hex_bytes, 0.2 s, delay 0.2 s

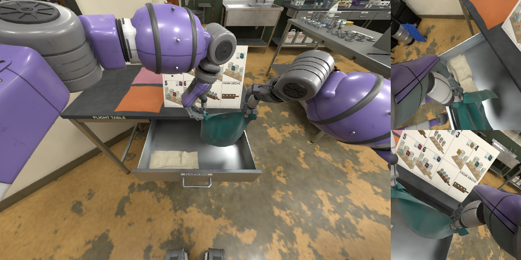R 180 321 347, -8 100 0, 1 0 100, 0, tips 14 42 126, 22 51 126, 3 50 126, -13 47 122. L 18 322 355, 35 94 4, 93 -35 13, 0, tips 15 -36 125, 22 -49 125, 3 -47 126, -12 -47 122. Base. Head 0 50. Camera 1331, 0 77 64, 100 0 0

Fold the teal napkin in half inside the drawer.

8FA73B83D7FA7CB802FFF8008008008008008008008008008008008007516EA7E77167B8883FFD800800800800800800800800800800800800800800800800800
